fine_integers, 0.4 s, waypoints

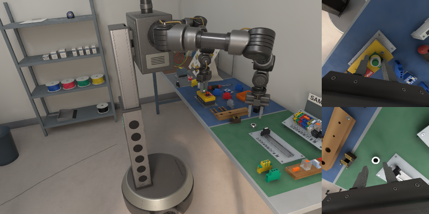R 498 -378 76, 0 0 -100, 76 -64 0, 41. L 396 28 77, 0 -1 -100, 86 51 0, 37. Base. Camera -192 -1201 698, 19 86 -48, 96 -26 -8
49771,-37763,7610,-28479,-13233,45,4121,39614,2796,7670,15488,27274,-87,3697,0,0,0

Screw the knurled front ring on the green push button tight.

49772,-37742,7609,-28482,-13233,47,4121,39600,2825,7654,1019,31344,-27,3757,0,0,3
